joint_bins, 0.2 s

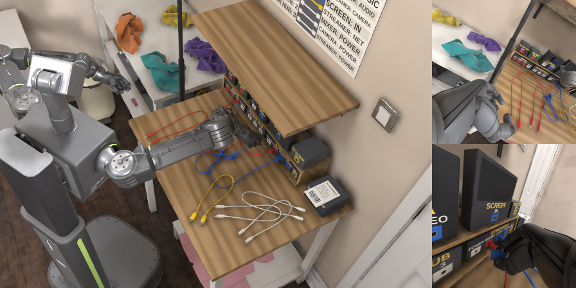R joints 103 36 -140 83 56 -81 167, 608 -405 78, 45 -27 -85, -18 -96 21, 9, tips 14 27 104, 20 47 106, 5 48 105, -8 35 50, -18 34 45. L joints 90 75 -98 129 95 -32 79, 429 123 188, -21 -85 -47, -92 1 40, 10, tips 15 -23 91, 15 -56 92, 6 -36 62, -8 -34 55, -18 -32 50. Torso joints 664. Base. Camera -401 -810 1395, 53 32 -78, 55 -83 4

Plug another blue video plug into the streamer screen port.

128 128 128 129 128 127 128 0 128 128 128 128 128 128 128 128 128 128 128 128 128 128 128 128 129 128 128 128 128 127 33 128 128 128 128 128 128 128 128 128 128 128 128 128 128 128 128 129 103 133
